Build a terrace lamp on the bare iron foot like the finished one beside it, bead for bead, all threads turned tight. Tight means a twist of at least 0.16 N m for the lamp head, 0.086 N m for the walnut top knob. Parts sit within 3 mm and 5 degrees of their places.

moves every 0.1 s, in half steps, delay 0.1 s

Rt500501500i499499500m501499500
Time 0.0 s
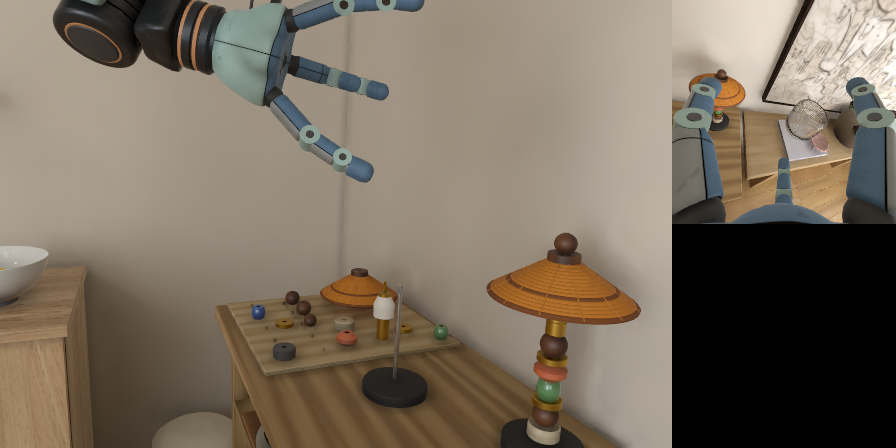C510 R510490371597523498496506400142t500418647i571541647m429541647e449440293

Rt500503500i495497501m505497501
Rt500521506i485492504m515492504
Rt500530507i485491504m515491504
Rt500530506i486492503m514492503
Rt500534500i489494501m511494501
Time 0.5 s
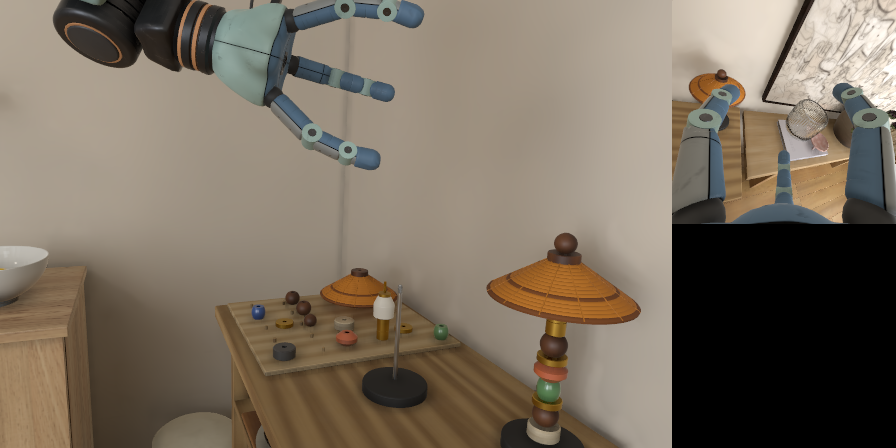C510 R510490371597523498496506400105t500446653i556532651m444532651e449440293

Rt500537494i492495500m508495500
Rt500536490i493496499m507496499
Rt500534484i494496498m506496498
Rt500531479i494497498m506497498
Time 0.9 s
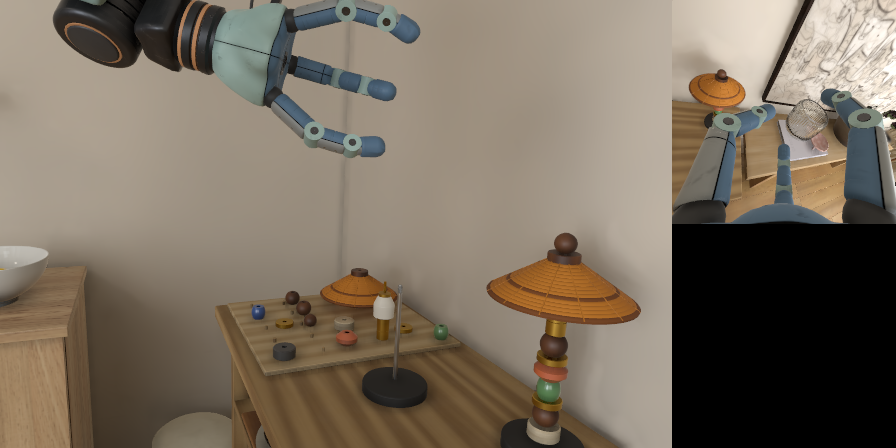C510 R510490371597523498496506400061t500490644i546526650m454526650e449440293

Rt500528476i494497498m506497498
Rt500522478i494497498m506497498
Rt500517481i495497498m505497498
Rt500513485
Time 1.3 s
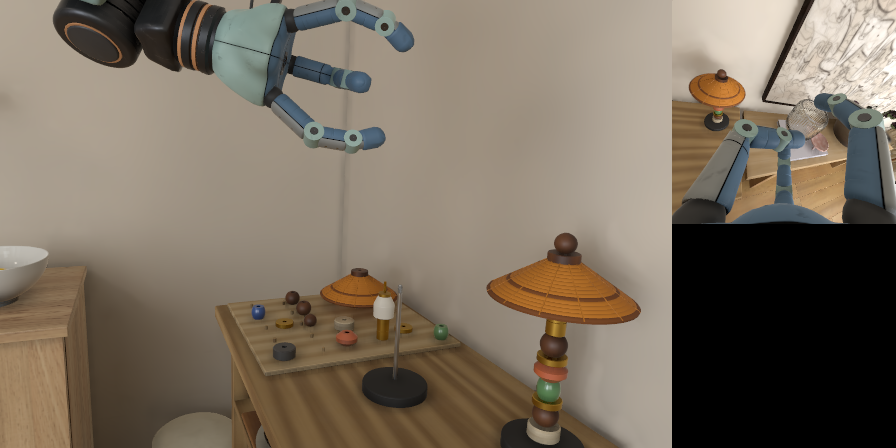C510 R510490371597523498496506400058t500522617i539523647m461523647e449440293

Rt500507487
Rt500503491 B500502500
Rt500500496 B499505500
Rt500499496 B499508500
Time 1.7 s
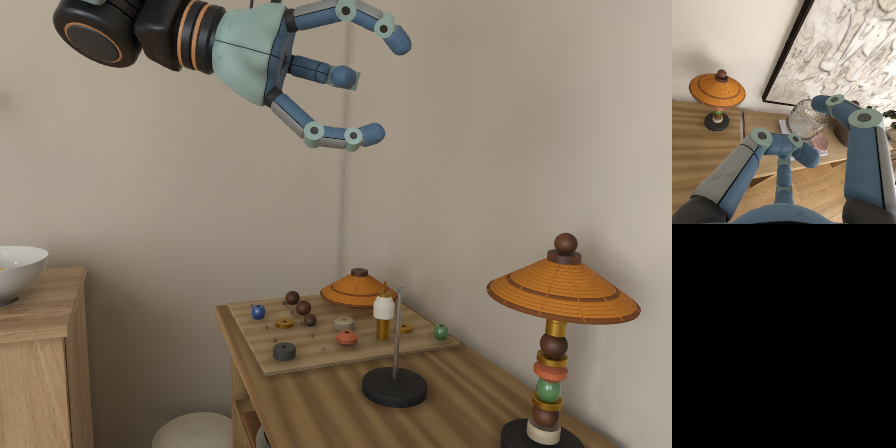C510 R510490372597523498496506400061t500529604i537522647m463522647e449440294

Rt500499496 B499511500
B498513500
Rt500500498 B498515500
B498517500
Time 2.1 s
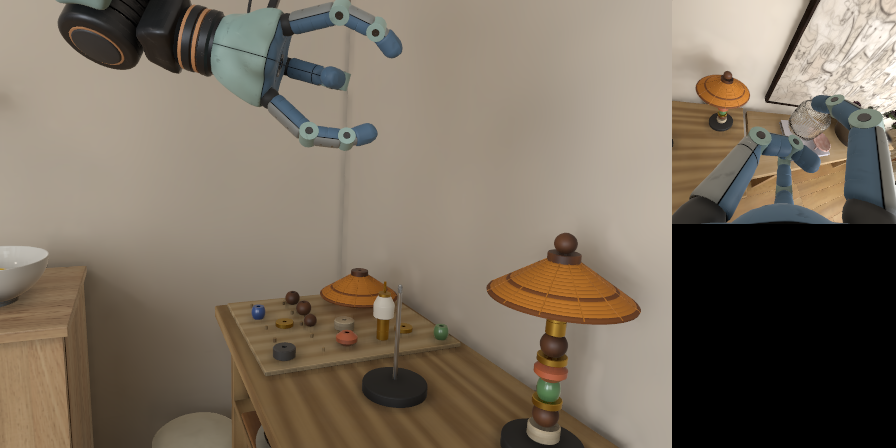C510 R508490377597523498496506400060t500528600i537522647m463522647e447440300

B497520500
Rt500500501 B497522500
B497524500
B496526500
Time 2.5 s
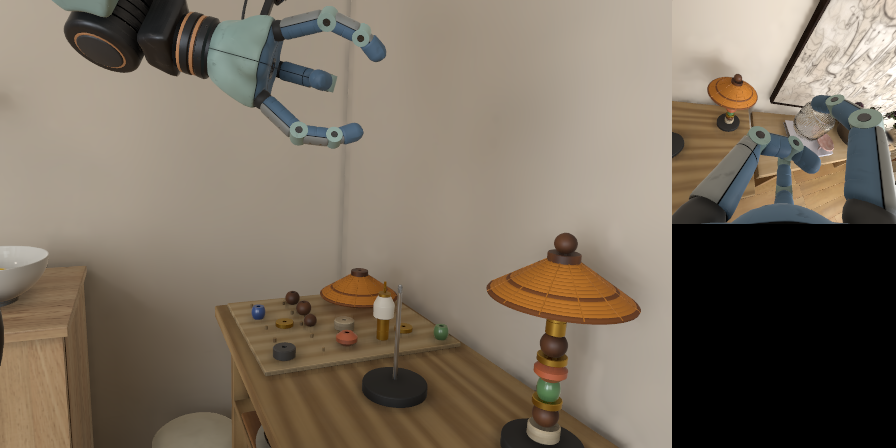C510 R505490385597523498496506400060t500528600i537522647m463522647e445440306

Rt500500502 B496528500
B496529500
B496530500
B496532500
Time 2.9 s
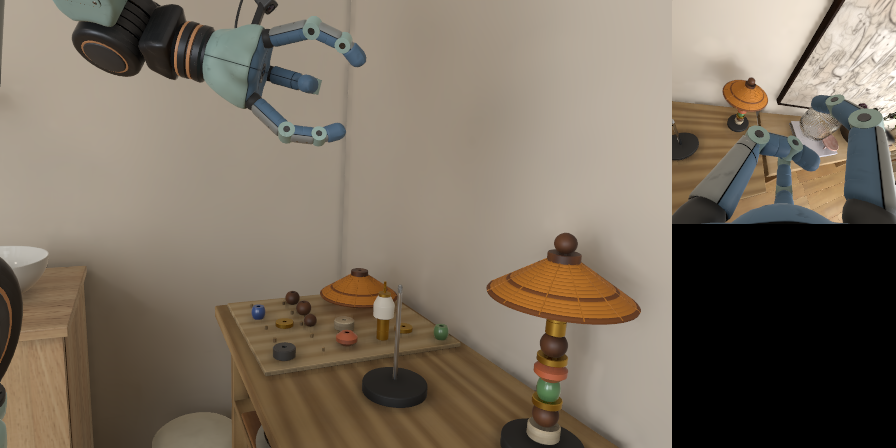C510 R501490399597523498496506400060t500528602i537522647m463522647e440440321

B495534500
B495536500
B495537500
B495538500
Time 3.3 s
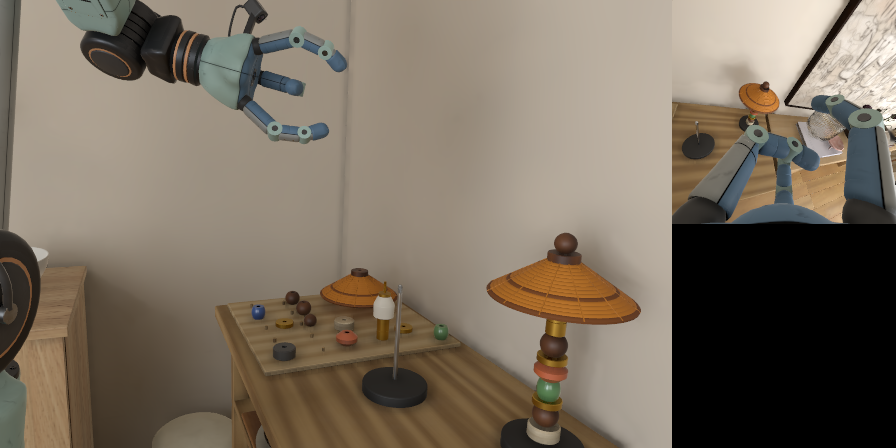C510 R496490413597523498496506400060t500528602i537522647m463522647e435440336

B495538500
B495539500
B495539500
B495539500
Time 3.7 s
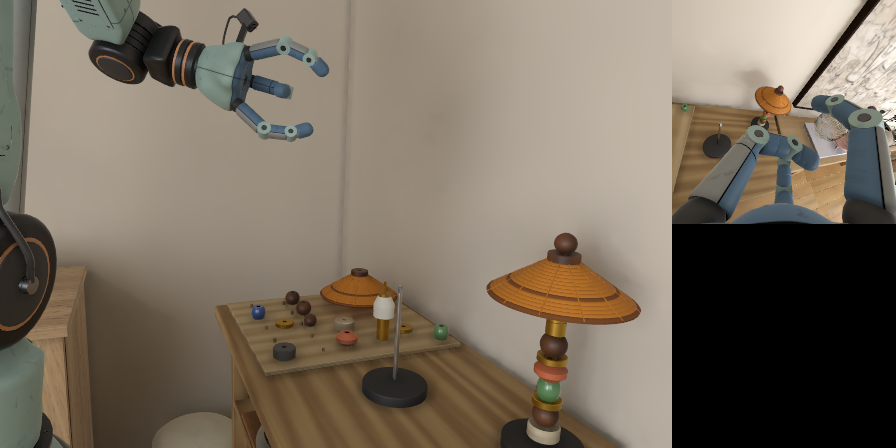C510 R490490430597523498496506400060t500528602i537522647m463522647e429440352

B494539500
B494540500
B495540501
B495539501
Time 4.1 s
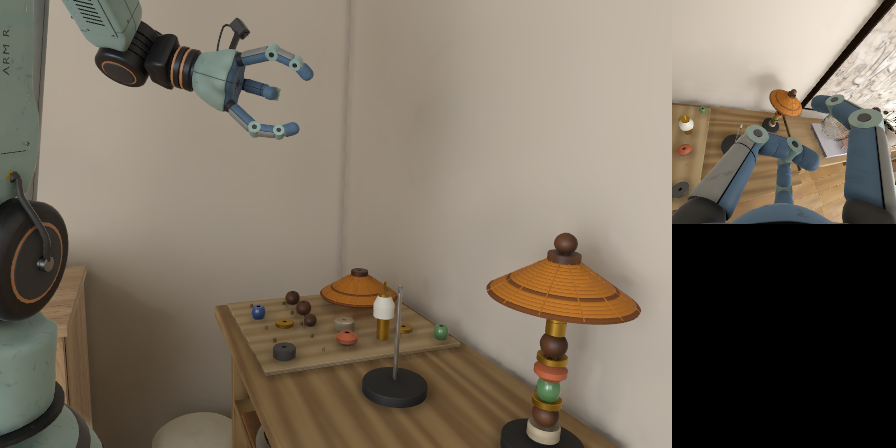C510 R485490444597523498496506400060t500528602i537522647m463522647e425440365

B495538500
B495537500
B495538500
B495536500
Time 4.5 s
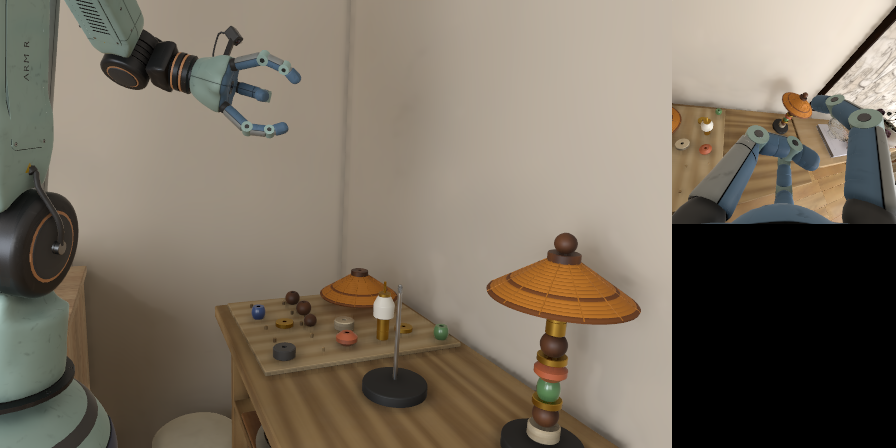C510 R479490463597523498497506400060t500528602i537522647m463522647e418440385

B495535500
B495534500
B496533500
B496531500
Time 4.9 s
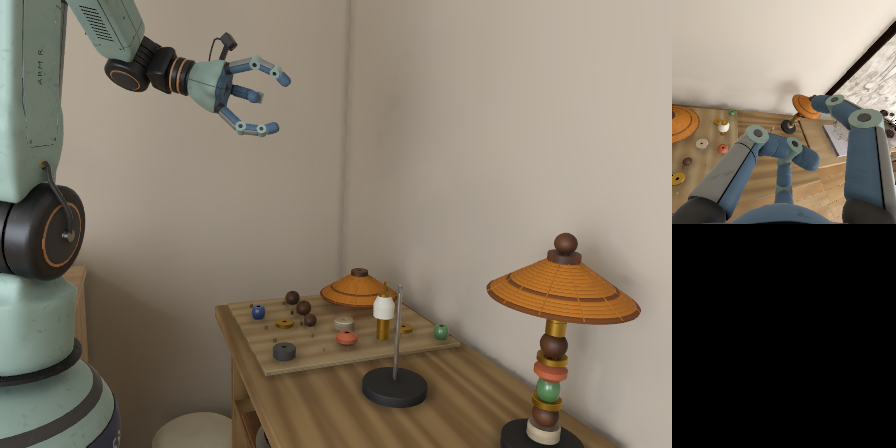C510 R474490477597523498496506400060t500528602i537522647m463522647e413440399

B496529500
B496528500
B496526500
B497524500
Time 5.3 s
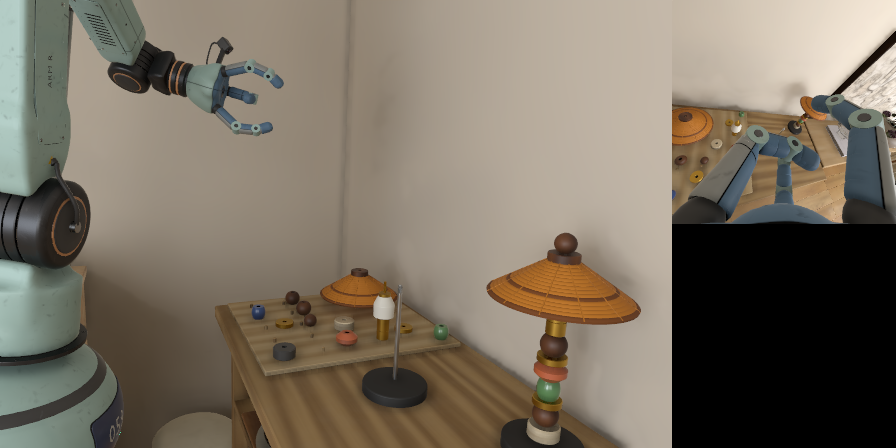C510 R470490488597523498496506400060t500528602i537522647m463522647e410440408

B497522500
B498519500
B498517500
B498515500
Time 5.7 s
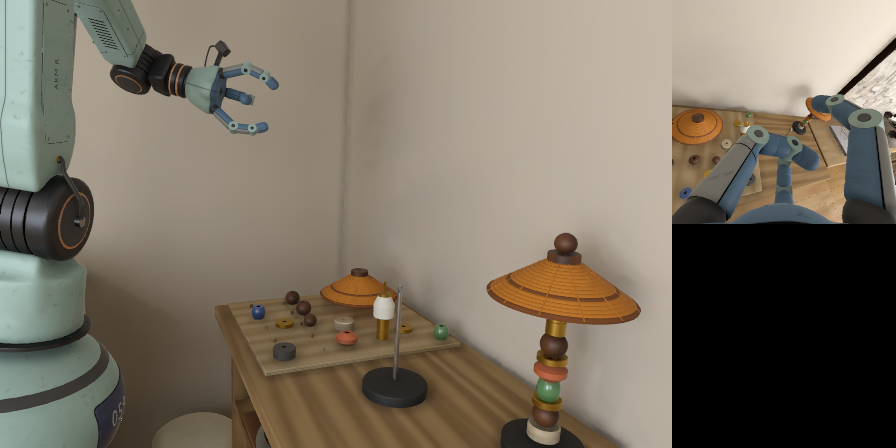C510 R467490497597523498496506400060t500528602i537522647m463522647e407440418

B498513500
B498510500
B499507500
B499505500
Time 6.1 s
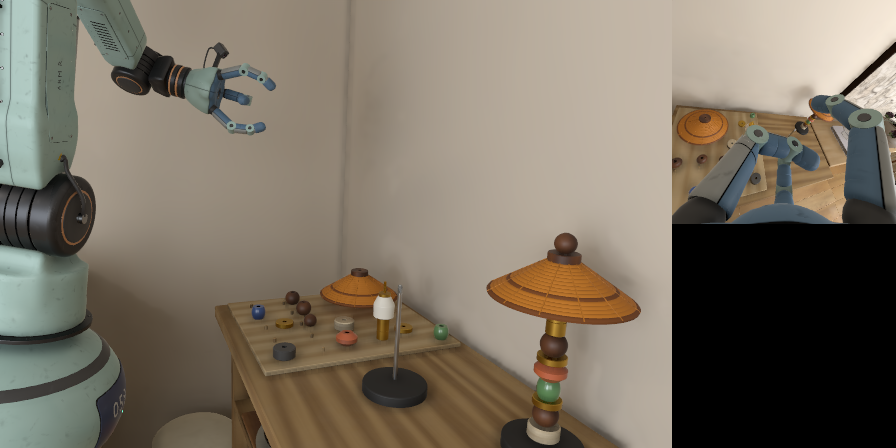C510 R465490502597523498496505400060t500528602i537522647m463522647e405440423

B500503500
hold
hold
hold
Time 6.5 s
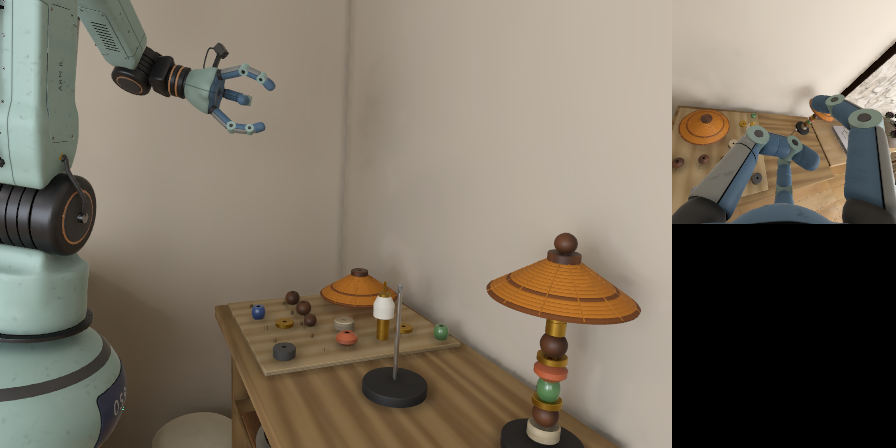C510 R465490503597523498496506400060t500528602i537522647m463522647e405440425

hold
hold
hold
hold
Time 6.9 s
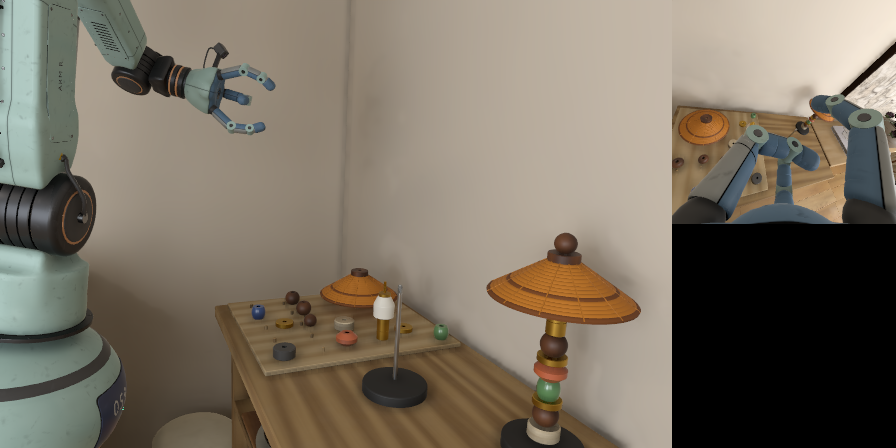C510 R465490503597523498496506400060t500528602i537522647m463522647e405440425

R506512494506504506500
R513526489513508513500
R517536485517512519500
R517542481522514521500
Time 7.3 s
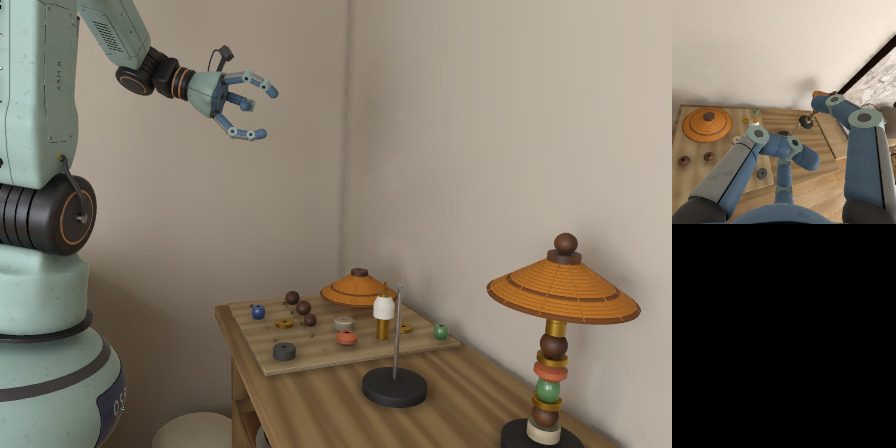C510 R467494501595530496492512401060t500528602i537522647m463522647e404440424

R515544481524514520500
R513544483526516522500
R511542485526516522500
R509538485526516520500
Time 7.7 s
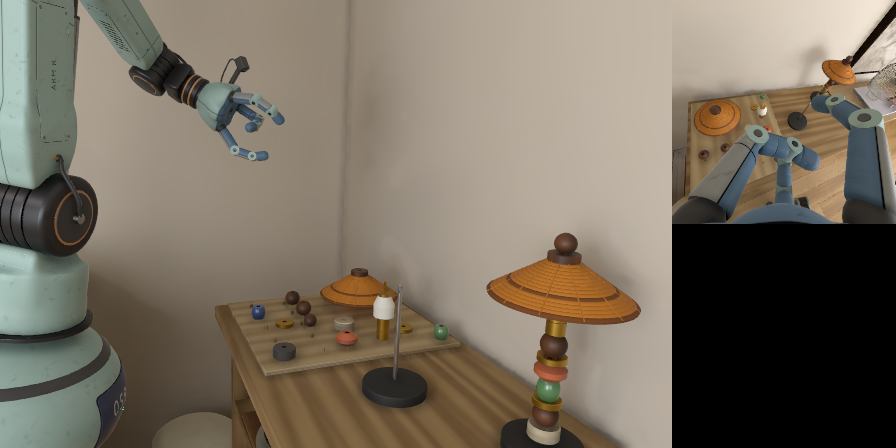C510 R471505497588548492476529407060t500528602i537522647m463522647e402440424

R507538487527518518500
R505536490527518518500
R504534494527518518500
R502534496527520518500
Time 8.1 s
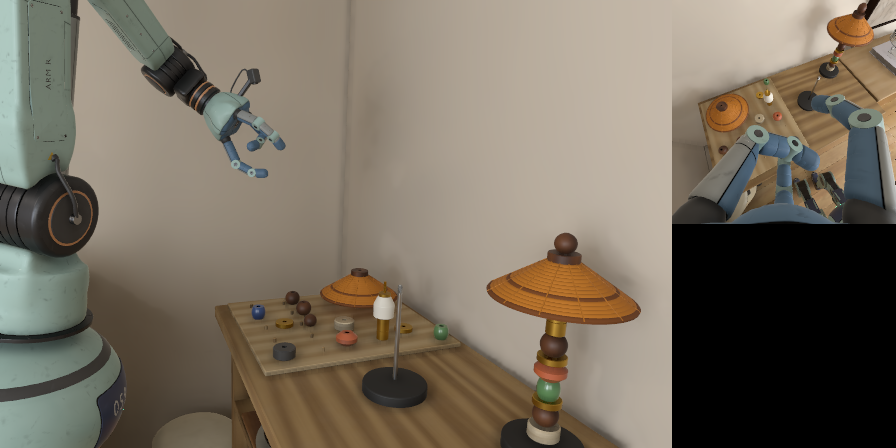C510 R472513494579561492459543419060t500528602i537522647m463522647e401440423

R502532496527520518500
R502530498527518516500
R500528500527518514500
R500526504527520514500
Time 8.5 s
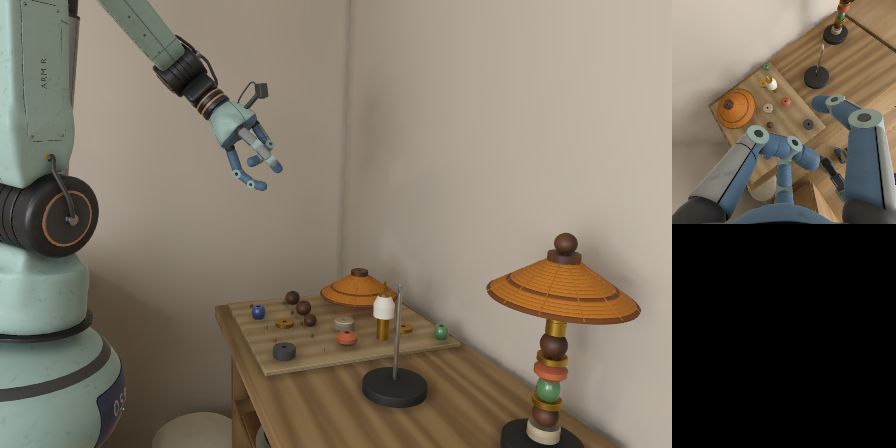C510 R472520494571570495445551434060t500528602i537522647m463522647e400439423

R500526506527520516500
R500526506527520516500
R498524506527522514500
R499522508527522512500
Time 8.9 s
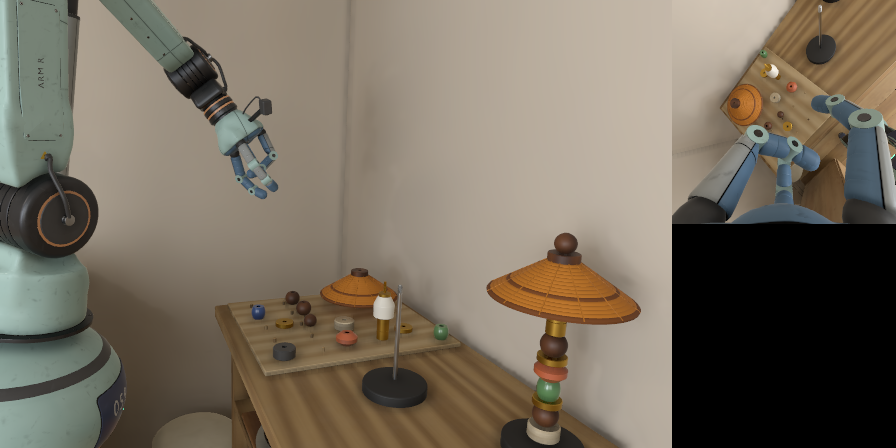C510 R472526496561579500428555458060t500528602i537522647m463522647e399439425

R501520512527522512500
R503520512525522514500
R503520512527522514500
R503518514527522512500
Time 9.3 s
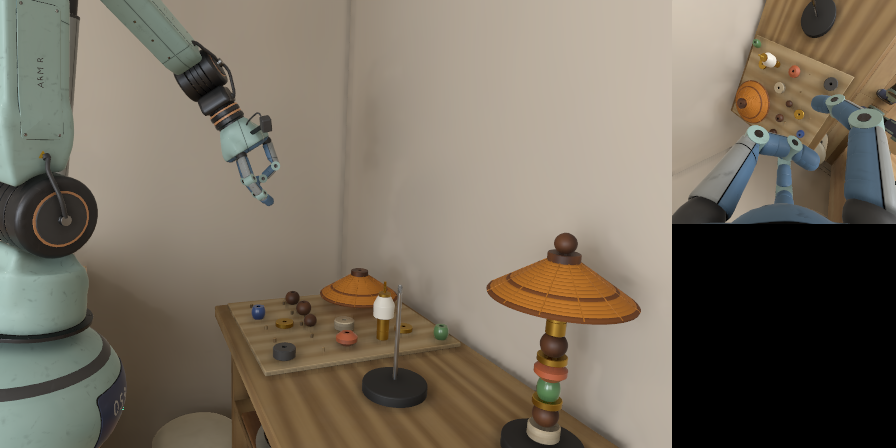C510 R472531498553584508417554482060t500528602i537522647m463522647e399439427

R503516516525522512500
R505518516525524512500
R505518518525524512500
R505516516525524512500
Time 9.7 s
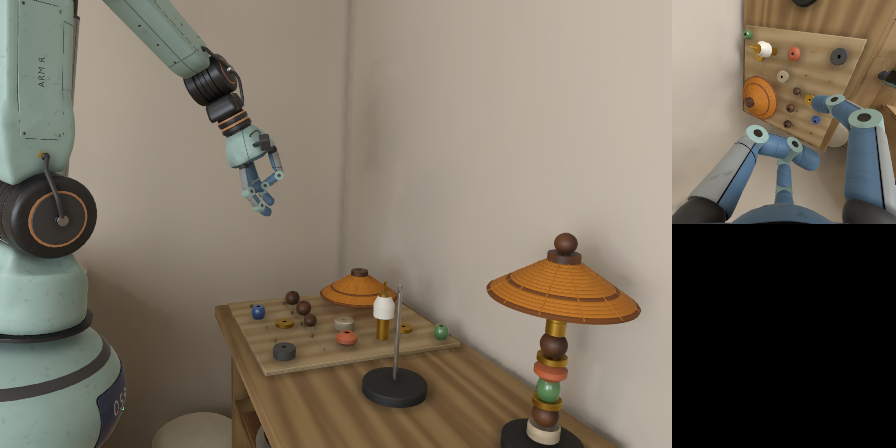C510 R473535502548587514412548504060t500528602i537522647m463522647e400439429

R507514518527524512500
R509516517525524510500
R511516517525524510500
R511516517525526512500
